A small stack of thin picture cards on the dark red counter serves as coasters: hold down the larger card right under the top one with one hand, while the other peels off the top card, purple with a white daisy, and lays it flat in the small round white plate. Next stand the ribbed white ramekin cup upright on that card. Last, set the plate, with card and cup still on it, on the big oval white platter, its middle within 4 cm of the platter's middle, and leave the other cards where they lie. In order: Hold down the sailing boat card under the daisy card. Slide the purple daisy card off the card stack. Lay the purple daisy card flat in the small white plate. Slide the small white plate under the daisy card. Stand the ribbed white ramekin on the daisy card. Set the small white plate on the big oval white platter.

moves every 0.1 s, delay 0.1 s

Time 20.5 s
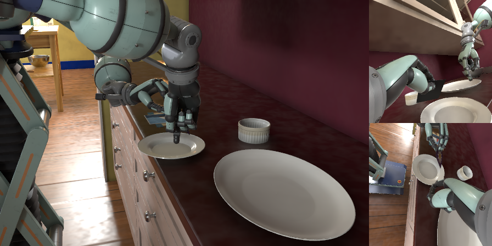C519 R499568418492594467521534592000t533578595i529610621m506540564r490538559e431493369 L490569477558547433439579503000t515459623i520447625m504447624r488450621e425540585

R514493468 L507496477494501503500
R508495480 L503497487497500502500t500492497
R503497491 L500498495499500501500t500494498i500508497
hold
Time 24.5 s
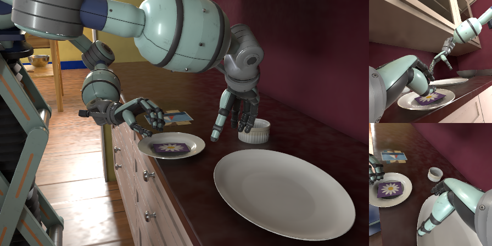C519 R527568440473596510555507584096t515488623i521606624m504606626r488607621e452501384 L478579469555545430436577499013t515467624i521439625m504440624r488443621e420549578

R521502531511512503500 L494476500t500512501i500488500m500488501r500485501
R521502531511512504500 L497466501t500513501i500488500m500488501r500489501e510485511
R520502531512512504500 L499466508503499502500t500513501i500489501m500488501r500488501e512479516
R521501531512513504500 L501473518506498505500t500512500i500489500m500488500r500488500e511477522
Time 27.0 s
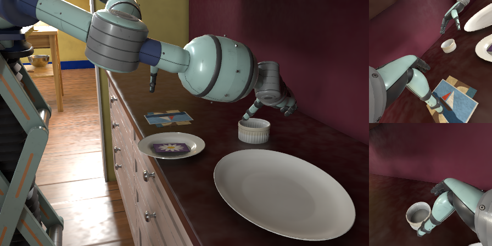C519 R554570479477574564588488546096t515488623i521606624m504606626r488607621e468516410 L487568538517599498402517513096t515512623i521394624m504393625r487393622e426492614

R496506509
R495513515
R494518519
R493521522
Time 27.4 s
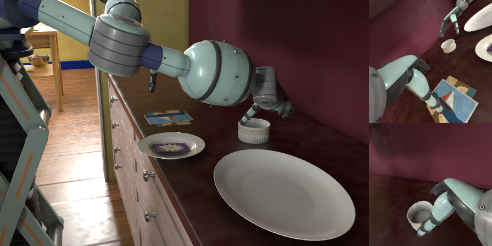C519 R553576485477574564588489546096t515488623i521606624m504606626r488607621e468519414 L487568538517598498402517513096t515512623i521394624m504393625r487393622e426492614

R493519520t500507502i500498501m500499500r500498500
R493516517t500510501i500495501m500495499r500494500
R493512512t500513501i500492501m500492500r500491500
R493509508t500505501i500491501m500490500r500490500
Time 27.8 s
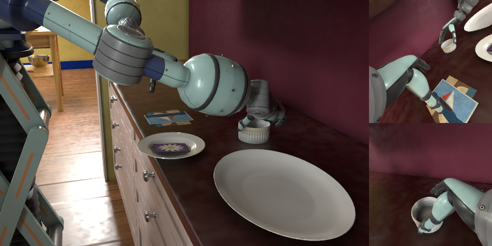C519 R551584492477574563588489546089t515497624i521600626m504601625r488601621e469524419 L487568538517599498402517513096t515512623i521394624m504393625r487393622e426492614

R495504505t500497500i500490500m500489500r500489500
R496501503t500506501i500498501m500501500r500496500
Rt500518501i499496501m500502500
R496499500t500528500i499493501m500501500
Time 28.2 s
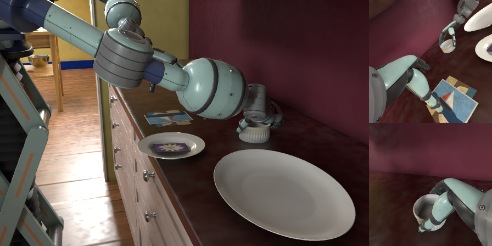C519 R551586494477574564588488546085t516496625i521597626m504596625r488593621e468525421 L487568538517598498402517513096t515512623i521394624m504393625r487393622e426492614

Rt500525500i499487502m500495500
Ri499484502m500493500r500499500
R498497499t500521499m500492500r500495501
R497494499
R495490499
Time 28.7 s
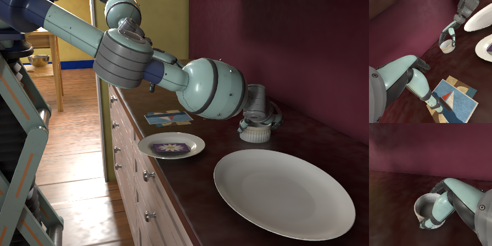C519 R551586494477574563588489546082t515501625i521598625m504597625r488593622e468525420 L487568538517599498402517513096t515512623i521394624m504393625r487393622e426492614

R493481498
R489474496e505486495
R483473493
R475476490500499500500
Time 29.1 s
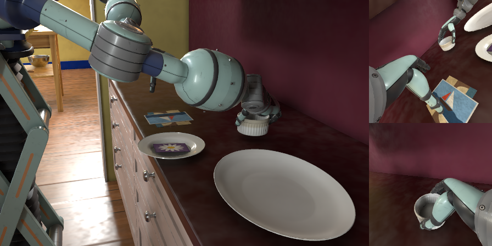C519 R547577492477574563588488545082t515501624i521598625m504597625r488592622e467519411 L487568538517599498402517513096t515512623i521394624m504393625r487393622e426492614

R464485486500497500500
R456492482500496500500
R451497479500496501500
R450497479500495501500e482495475
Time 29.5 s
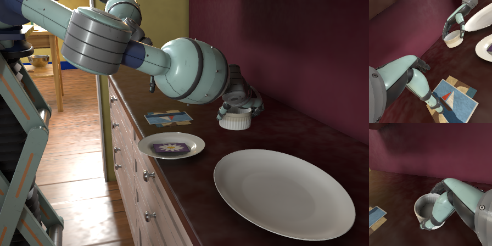C519 R530574485474574562586489549082t515501624i521598625m504597625r488592622e458514395 L487568538517599498402517513096t515512623i521394624m504393625r487393622e426492614

R450498479500495500500e482495477
R449499479500495500500t502523500r500498500e480495478
R449499479501495500500e479496480
R450498479501495500500
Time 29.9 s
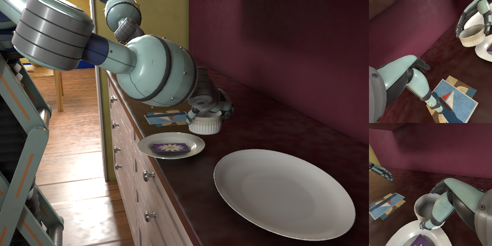C519 R509573477471574560583488555082t515501624i521598625m504597625r487593622e446509381 L487568538517599498402517513096t515512623i521394624m504393625r487393622e426492614

R453499480500495501500
R459499483500496501500
R471499488
R482500492500498500500
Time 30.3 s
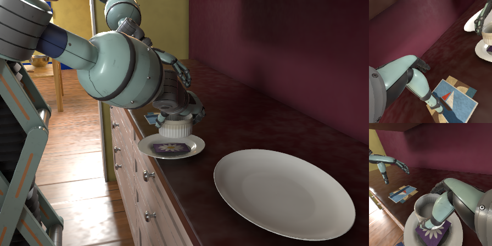C519 R492573470467574559580489559082t515501624i521598625m504597625r487592622e436504373 L487568538517598498402517513096t515512623i521394624m504393625r487393622e426492614

R492499496
hold
hold
hold
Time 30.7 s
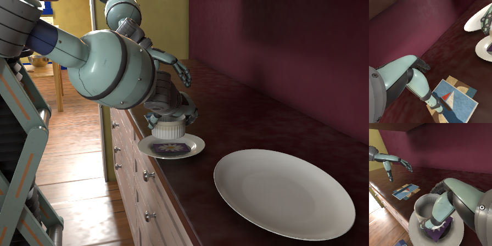C519 R490573469467574558579489560082t515501624i521598625m504597625r487592622e435504373 L487569538517599498402517513096t515512623i521394624m504393625r487393622e426492614

R500502499
R502506499
R503511499
R504514499
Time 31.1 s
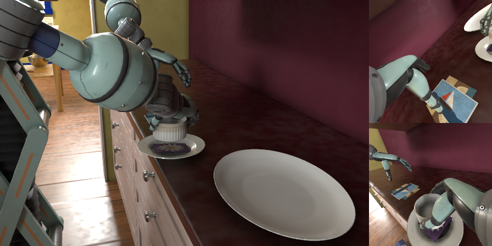C519 R491576469466574558579489560082t515501624i521598625m504597625r487592622e436505374 L487568538517598498402517513096t515512623i521394624m504393625r487393622e426492614

R503513499
R501511499t501517500i500489501m500496500
R499508499t500506500i500496500m500499500r500499500
R498506499t500499500i500501500m500501500r500501500
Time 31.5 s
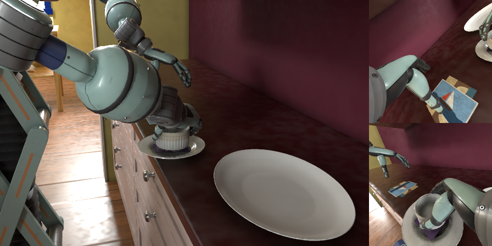C519 R493581469466574558579489560083t515500624i521598625m504597625r487592622e438509375 L487568538517599498402517513096t515512623i521394624m504393625r487393622e426492614

hold
Ri500501500m500501500r500501500
Rt500499500i500501500m500501500r500502500
Rt500497500i500502500m500503500r500504500
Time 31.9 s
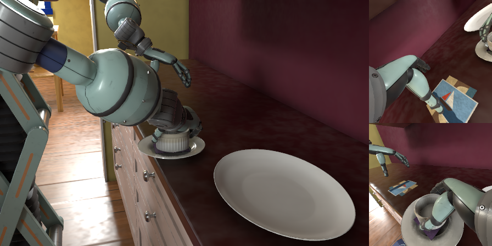C519 R493582469466574558579489560086t515498624i521600625m504599625r487594622e438509375 L487568538517599498402517513096t515512623i521394624m504393625r487393622e426492614

Rt500492500i500503500m500507500r500508500
Rt500490499i500504499m500508500r500511500
R499498498i500503499m500505500r500509500
R500497497
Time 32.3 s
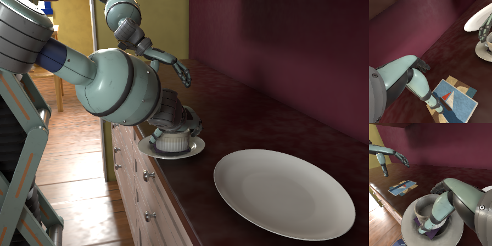C519 R493582469466574558579489560096t515489623i521604625m503606625r487604622e438509375 L487568538517598498402517513096t515512623i521394624m504393625r487393622e426492614

R502493494
R504488490
R506483485
R508479482t500506501i500494501m501498500r500498500
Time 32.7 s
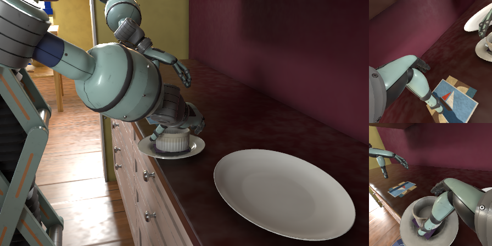C519 R495577465466574558579489560096t515487623i521605624m503607625r487607622e436506374 L487568538517599498402517513096t515512623i521394624m504393625r487393622e426492614

R509477481499498499500t500510501i500490501m501495500r500495500
R509477482497495498500t500512501i500488501m500491500r500492500
R507481485492490495500t500511500i500489500m500490500r500490500
R505486489488485493500t500511500i500490500m500489500r500490500
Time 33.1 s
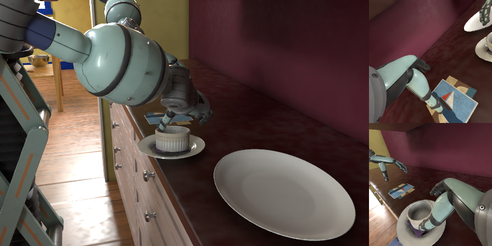C519 R499568458465579551574490567080t515500624i521592625m504598625r487598622e435501372 L487568538517598498402517513096t515512623i521394624m504393625r487393622e426492614

R503491493486482491500t500511500i500489500m500489500r500489500e520502512
R502492495485480490500t500511500i500489500m500489500r500489500
R501492495485480490500t500511500i500489500m500489500r500489500
R500493494484480491500t500512500i500489500m500489500r500489500
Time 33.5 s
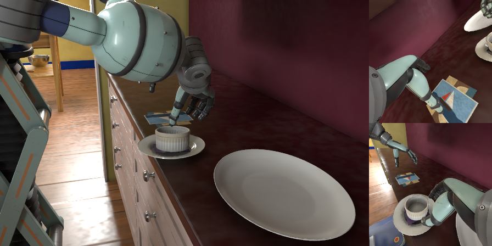C519 R500565454466591523552498586053t515513624i521579625m504584625r487585622e440500375 L487568538517599498402517513096t515512623i521394624m504393625r487393622e426492614

R500494494484480491500t500510500i500489500m500489500r500489500
R500494495484480490500t500509500i500489500m500489500r500489500
R500494496485480490500t500509500i500496500m500489500r500489500
R499493495485479490500t500508500i500495500m500489500r500494500
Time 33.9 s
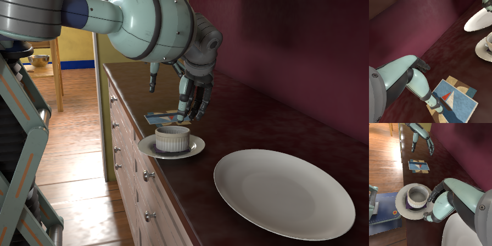C519 R501563451477597492525514596028t515525624i521566625m504570625r487571622e445500378 L487568538517598498402517513096t515512623i521394624m504393625r487393622e426492614

R499494495484479490500t500501500m500499500r500494499
R499495494484480491500t500508498i500491499m500498499r500496500
R496496494486479492500t500501500i500499500m500498500
R493499494488478492500t500503499i500499499m500497499r500498500
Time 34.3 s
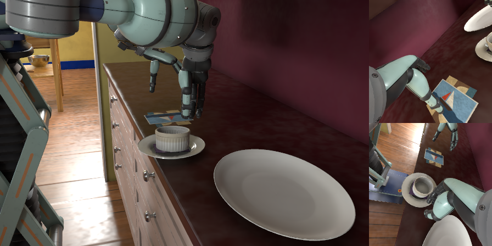C519 R502561447496594466498534594016t515532623i521560625m504566625r487565622e449499381 L487568538517598498402517513096t515512623i521394624m504393625r487393622e426492614

R488503494491477494500t501508498i500497499m500496499
R484506494494475496500t500498500i500501500m500501500
R482508493496474497500t500502500i500499500m500499500e504500503
R481509493497473497500t499495502i500504501m500500501
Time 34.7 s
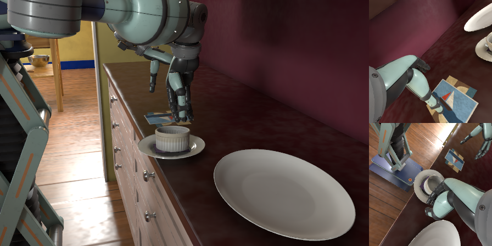C519 R497564445517590459468544584014t516533623i521561624m504564625r487564622e449499381 L487568538517599498402517513096t515512623i521394624m504393625r487393622e426492614

R481509492497473498500
R480510492496473498500
R481510493497474498500
R481510493497474498500
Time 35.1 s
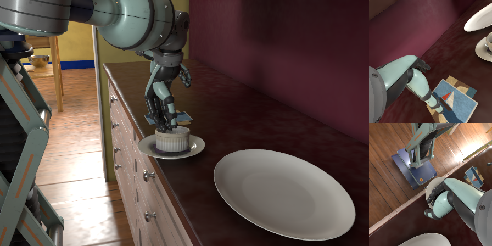C519 R491567442534587464443549566017t515531624i521563625m504563625r487564622e446498379 L487568538517599498402517513096t515512623i521394624m504393625r487393622e426492614

R481510494497473497500
R481510497497473496500
R482511502498474494500
R483512507499475492500
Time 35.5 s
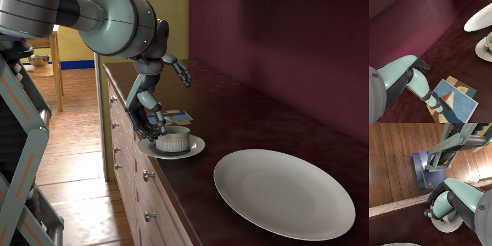C519 R484572441550584478425555537018t515531625i521563625m504563625r487564622e442499376 L487568538517599498402517513096t515512623i521394624m504393625r487393622e426492614

R483513509500475491500
R483513510500475491500
R483514510500474491500
R484513510500475490500
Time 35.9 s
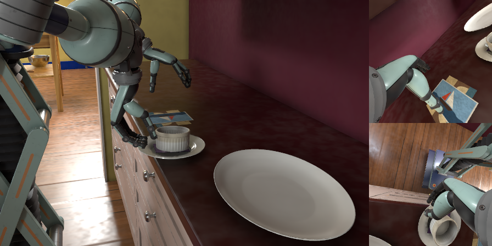C519 R478578447566575502425566504018t515531625i521563625m504563625r487564622e440501375 L487568538517599498402517513096t515512623i521394624m504393625r487393622e426492614

R484513510500475490500
R484513510500475491500
R486513509501476491500
R488511508501479492500
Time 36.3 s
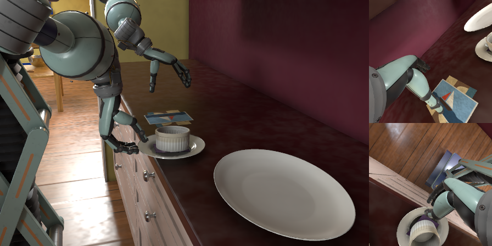C519 R472583452571565528438576479018t515531625i521563625m504563625r487564622e437503373 L487568538517599498402517513096t515512623i521394624m504393625r487393622e426492614

R491508506500486495500
R494504503500492497500
hold
hold
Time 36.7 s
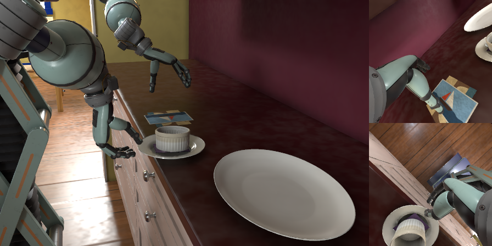C519 R470585454569561538446579470018t515531625i521563625m504563625r487564622e436504373 L487568538517599498402517513096t515512623i521394624m504393625r487393622e426492614

R498500500500500500500
hold
R499501499
R501502500
R504504501
R508506502
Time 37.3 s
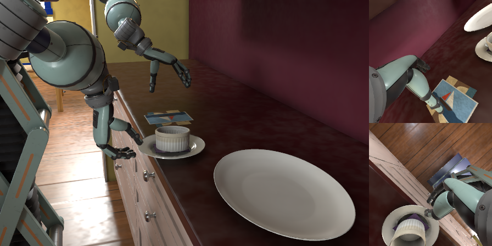C519 R470586455569561538446579470018t515531625i521563625m504563625r487564622e437504373 L487568538517598498402517513096t515512623i521394624m504393625r487393622e426492614

R511508503e516505511
R512508504e516506511
R512507505t500503500i500499500m500498500r500498500
R509505505t500506500i500496500m500495500r500495500
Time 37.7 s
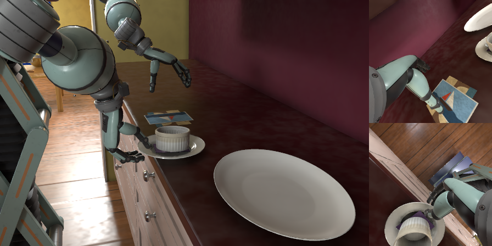C519 R476589456569561538446579470017t515531625i521563625m504563625r487564622e440505376 L487568538517598498402517513096t515512623i521394624m504393625r487393622e426492614

R507503504m500495500r500495500
R505502503t500505500i500496500m500495500r500495500
R503501502t500505500i500496500m500495500r500495500
Rt500505500i500496500m500495500r500495500
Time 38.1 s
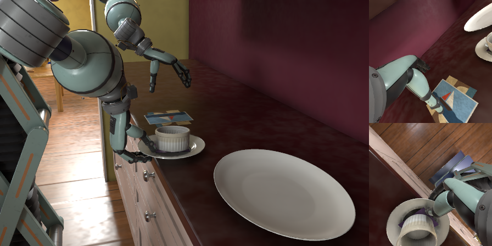C519 R479591458569561538446579470004t515538624i521558625m504556625r487557622e443507378 L487568538517598498402517513096t515512623i521394624m504393625r487393622e426492614

Rt500505500i500495500m500495500r500494500
Rt500500499i500495500m500500499r500500499
Ri500495500
Rt501510497i500497499m500496498r501496499
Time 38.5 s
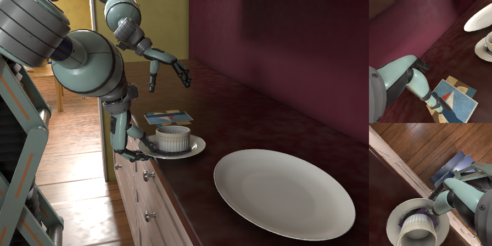C519 R479591458569561538446579470002t514538625i521554626m504556625r487556622e443508378 L487568538517598498402517513096t515512623i521394624m504393625r487393622e426492614

Rt503522493i499492496m500492498r501497499
R498499499501500497500t504532487i499486493m501489496r501496498
R498499499502500495500t505533484i499484492m501489495r501494497
R497499498503499491500t505531485i499483492m501488494
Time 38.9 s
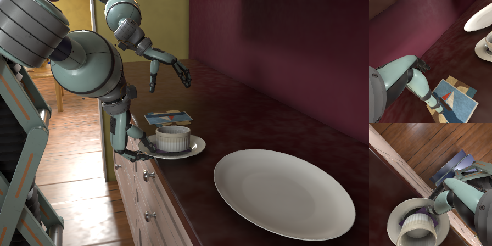C519 R480590458571558539449581471000t515542624i522554625m505555626r487556622e442508377 L487568538517598498402517513096t515512623i521394624m504393625r487393622e426492614

R497498498505499487500r501495498
R496497498506499485500m500488494
R496496498506499485500
R496496499506499484500
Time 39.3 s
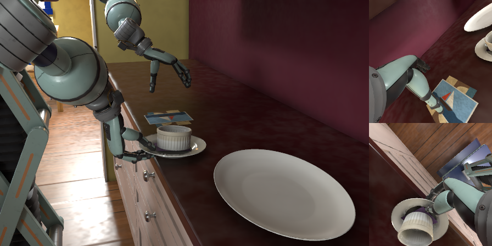C519 R479589458580540544467592477000t516540625i527552625m503554626r488553621e437508375 L487568538517599498402517513096t515512623i521394624m504393625r487393622e426492614

R497496499506499484500t503532484r500499500
R497496499506500484500
R498495499506500484500i493485492m502487493
R497493500506499485500t504533483r500498499
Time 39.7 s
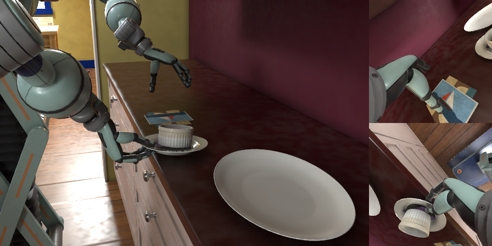C519 R479587458586517547489598484000t516540625i525552625m503555626r488553621e434511374 L487568538517599498402517513096t515512623i521394624m504393625r487393622e426492614

R497490500505499487500
R498485499503500491500i498485493
R499481499502500495500
R500480499501501497500i501486494
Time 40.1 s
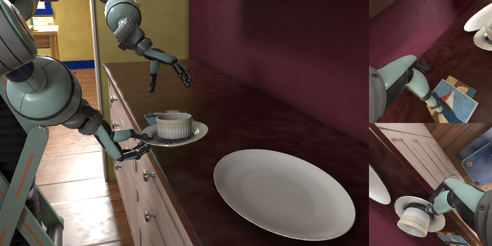C519 R479581458587504548501599489000t516540625i516553624m504555625r488551620e432511373 L487568538517599498402517513096t515512623i521394624m504393625r487393622e426492614

R502483498501503498500
R507488496501506499500
R511493494500510499500t501532484i500484493
R513496494500512499500
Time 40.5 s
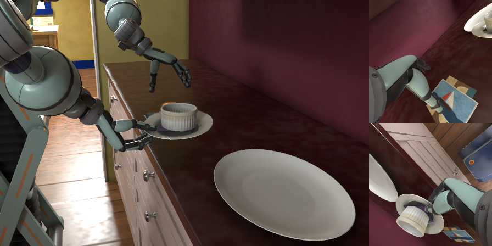C519 R482576456590504542501599489000t518540625i521554625m505555625r488551620e432509372 L487568538517598498402517513096t515512623i521394624m504393625r487393622e426492614

R514498494501513499500
R515499493501513499500
R515499492500513499500
R515498492500513499500
